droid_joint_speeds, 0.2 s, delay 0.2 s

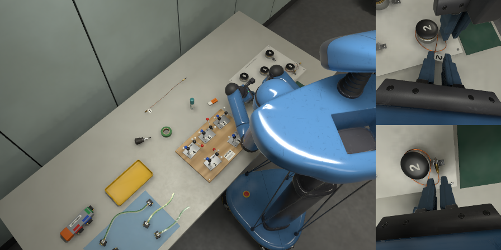R joints -29 16 87 0 -103 -97, 477 9 57, 1 1 -100, -80 -60 -1, 13. L joints 4 2 94 46 -89 100, 479 82 62, 15 -71 -69, -98 -20 0, 18. Torso joints 736. Base. Camera -479 580 1608, 48 -5 -88, -15 -99 -3

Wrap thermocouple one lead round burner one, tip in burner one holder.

[-0.01, 0.00, 0.04, 0.00, -0.04, 0.01, 0.58, 0.07, -0.04, 0.10, 0.01, -0.09, -0.01, 0.58, 0.000, 0.000, 0.000, 0.00]
